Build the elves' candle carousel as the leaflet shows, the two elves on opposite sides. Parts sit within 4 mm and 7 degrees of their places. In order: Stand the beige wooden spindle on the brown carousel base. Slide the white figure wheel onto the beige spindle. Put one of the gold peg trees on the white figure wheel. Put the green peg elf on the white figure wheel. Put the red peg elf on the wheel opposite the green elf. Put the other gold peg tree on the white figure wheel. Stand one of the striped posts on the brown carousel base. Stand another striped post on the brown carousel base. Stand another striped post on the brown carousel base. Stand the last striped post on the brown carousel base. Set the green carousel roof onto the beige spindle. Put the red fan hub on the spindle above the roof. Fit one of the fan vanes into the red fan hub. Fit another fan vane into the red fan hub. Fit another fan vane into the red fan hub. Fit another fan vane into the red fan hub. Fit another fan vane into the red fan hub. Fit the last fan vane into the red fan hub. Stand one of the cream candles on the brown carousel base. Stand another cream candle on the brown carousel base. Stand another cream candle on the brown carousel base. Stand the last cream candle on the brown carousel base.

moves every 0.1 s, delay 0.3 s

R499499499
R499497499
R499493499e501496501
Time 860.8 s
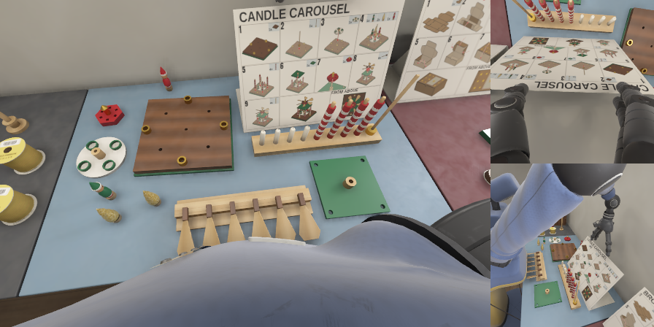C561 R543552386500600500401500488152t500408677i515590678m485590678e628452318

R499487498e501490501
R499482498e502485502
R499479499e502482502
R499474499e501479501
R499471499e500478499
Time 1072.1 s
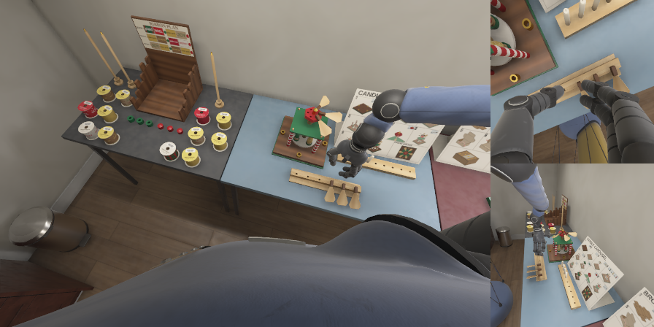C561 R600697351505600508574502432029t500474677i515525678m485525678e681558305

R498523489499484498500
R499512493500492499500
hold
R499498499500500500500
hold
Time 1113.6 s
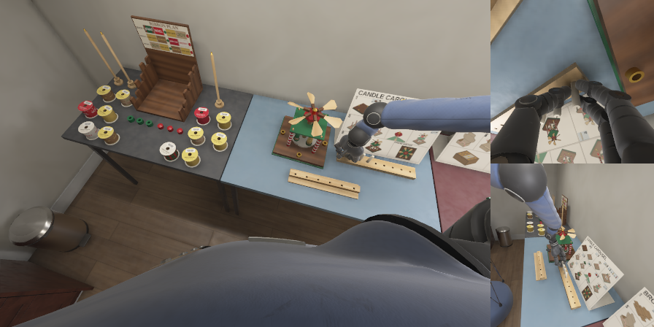C561 R625720383526593525444493582002t500488677i515515678m485511678e676571313

R499493499
R499488499
R499486499
R500486498
R499491498
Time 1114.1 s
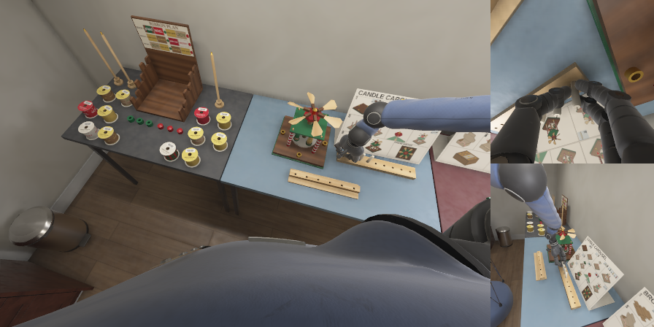C561 R625719383526593525444493582002t500488677i515514678m485511678e676570313

R499496499
hold
hold
R491497493501499500500
R481495486502499500500
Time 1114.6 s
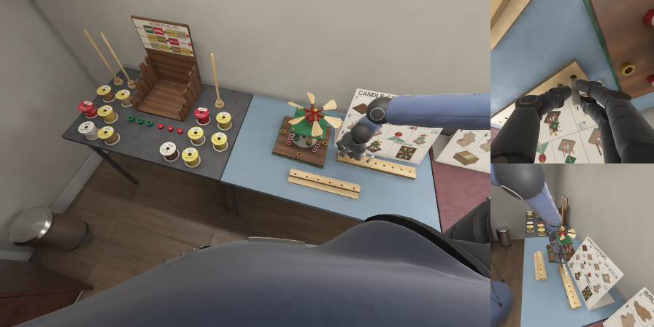C561 R625714383526593525444493582002t500488677i515514678m485511678e677569311

R470493479502500499500e494503509
R461493477503501499500e490505516
R454493478503501499500e485510522
R451495481502502500500e479514528
R449495485502504500500e471515537
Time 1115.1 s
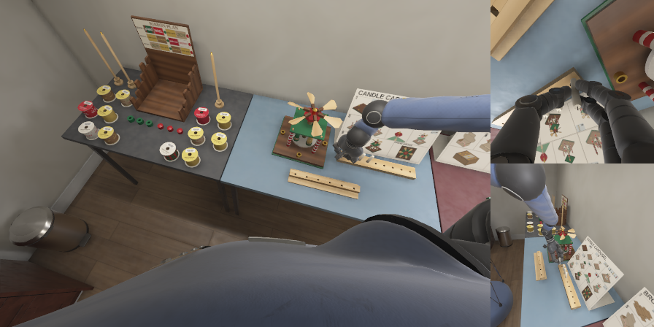C561 R618713378526593528443492582002t500488677i515514678m485511678e676569313

R448496490502505500500
R446496496501507500500
R446496500500508500500e450517549
R447496505500508500500e447513547
R448496510500509500500e445508545
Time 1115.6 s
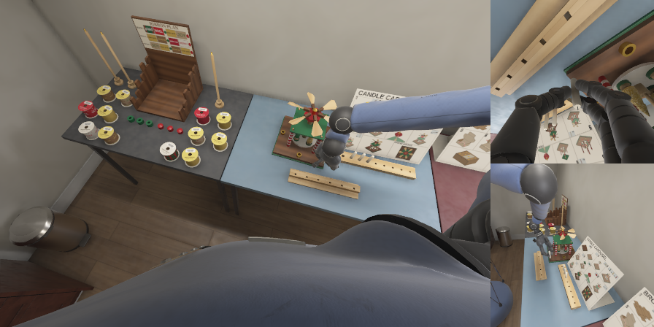C561 R592711370527591531447487584002t500488677i515514678m485511678e663577330

R451496515500510500500e442494546
R454496519500510500500e438479547
R456495525499510500500e436467545
R459495530498511501500e439462538
R465495537499511501500e453473526
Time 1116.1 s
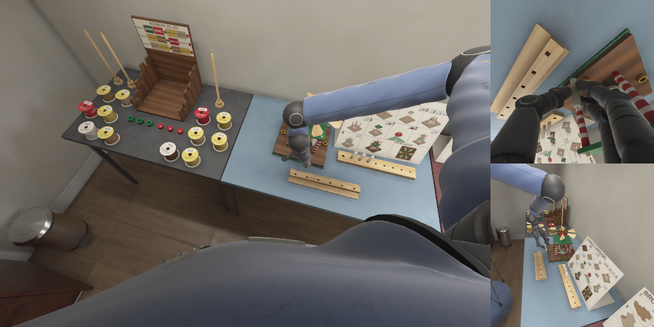C561 R565710374531591527461486591002t500488677i515514678m485511678e633581356

R473496542499511502500e470490513
R486498546498510502500e487499505
R497499549498508502500e494501502
R506501546498506502500e500501500
R511501540498504502500e505502498
